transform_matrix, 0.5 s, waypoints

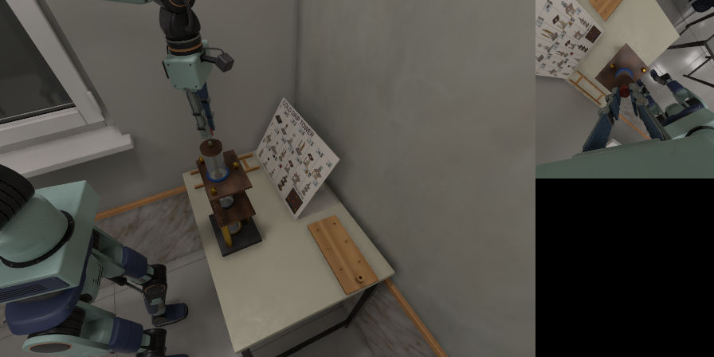R 456 116 487, 0 0 -100, -34 -94 0, 21. Base. Camera 493 -428 874, 13 66 -74, 97 -23 -4
matrix: 0.939 -0.343 0.004 0.456 -0.343 -0.939 -0.004 0.116 0.005 0.002 -1.000 0.487; gripper: 0.021
base: 0.000 0.000 0.000

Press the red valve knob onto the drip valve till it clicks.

matrix: 0.939 -0.344 0.000 0.453 -0.344 -0.939 0.000 0.121 0.000 0.001 -1.000 0.475; gripper: 0.000
